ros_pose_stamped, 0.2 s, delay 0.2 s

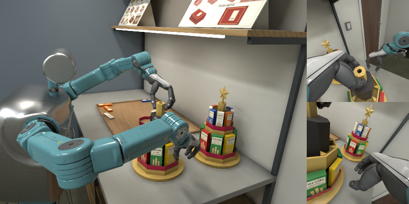R 609 -298 123, -7 34 -94, 96 28 3, 34, tips 15 22 125, 21 71 126, 4 72 126. L 557 -164 271, -18 -47 -86, -94 35 0, 29, tips 15 -23 124, 22 -67 125, 4 -67 125. Base. Camera 326 -961 568, 23 92 -32, 97 -23 3
right_pose: {position: {x: 0.6086, y: -0.2984, z: 0.1233}, orientation: {x: -0.589, y: -0.789, z: -0.116, w: 0.131}}
right_gripper: {position: 0.0344}
right_thumb: {thumb_x: 0.0149, thumb_y: 0.0220, thumb_z: 0.1248}
right_index: {index_x: 0.0215, index_y: 0.0712, index_z: 0.1258}
right_middle: {middle_x: 0.0041, middle_y: 0.0717, middle_z: 0.1256}
left_pose: {position: {x: 0.5567, y: -0.1636, z: 0.2714}, orientation: {x: 0.549, y: -0.793, z: 0.148, w: 0.217}}
left_gripper: {position: 0.0286}
left_thumb: {thumb_x: 0.0148, thumb_y: -0.0234, thumb_z: 0.1240}
left_index: {index_x: 0.0216, index_y: -0.0668, index_z: 0.1250}
left_middle: {middle_x: 0.0038, middle_y: -0.0672, middle_z: 0.1253}
base: {forward: 0.0000, left: 0.0000, turn_left: 0.000}

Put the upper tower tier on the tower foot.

right_pose: {position: {x: 0.6085, y: -0.2984, z: 0.1234}, orientation: {x: -0.589, y: -0.789, z: -0.116, w: 0.131}}
right_thumb: {thumb_x: 0.0150, thumb_y: 0.0220, thumb_z: 0.1248}
right_middle: {middle_x: 0.0041, middle_y: 0.0716, middle_z: 0.1257}
left_pose: {position: {x: 0.5571, y: -0.1651, z: 0.2663}, orientation: {x: 0.550, y: -0.795, z: 0.145, w: 0.209}}
left_gripper: {position: 0.0142}
left_thumb: {thumb_x: 0.0178, thumb_y: -0.0424, thumb_z: 0.1200}
left_index: {index_x: 0.0206, index_y: -0.0548, index_z: 0.1220}
left_middle: {middle_x: 0.0039, middle_y: -0.0594, middle_z: 0.1223}
base: {forward: -0.0001, left: 0.0001, turn_left: 0.000}
